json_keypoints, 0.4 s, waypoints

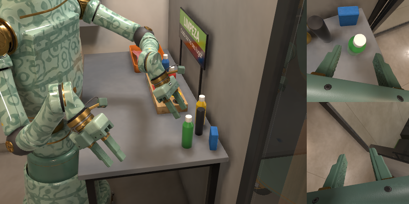R 512 -333 214, 64 0 -77, 77 -1 64, 41. L 584 43 154, 58 -4 -82, -6 -100 1, 58. Base. Camera 824 -864 763, -30 80 -52, 94 35 0
{"right": {"points": [434.5, -332.6, 306.0, 488.1, -332.6, 194.4, 535.0, -333.0, 233.7]}, "left": {"points": [514.6, 48.2, 252.0, 581.6, 4.3, 154.5, 586.0, 82.4, 153.7]}, "base": [0.0, 0.0, 0.000]}

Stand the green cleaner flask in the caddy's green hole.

{"right": {"points": [434.4, -332.5, 306.1, 488.1, -332.6, 194.5, 534.9, -332.9, 233.8]}, "left": {"points": [551.7, 46.8, 192.5, 618.8, 2.8, 95.0, 623.2, 80.9, 94.2]}}
